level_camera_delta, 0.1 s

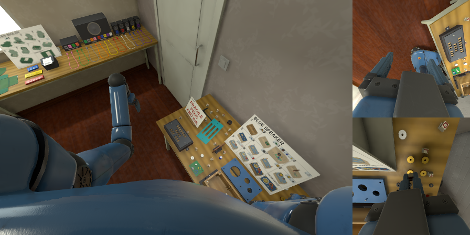R 622 907 -15, 8 100 6, 70 -1 -71, 13. L -278 699 480, 0 100 0, 98 0 -17, 94. Base. Camera 1755, 0 86 51, 100 0 0

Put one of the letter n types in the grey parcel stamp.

R457481542501491500498 L499500500500500500500 B500500500
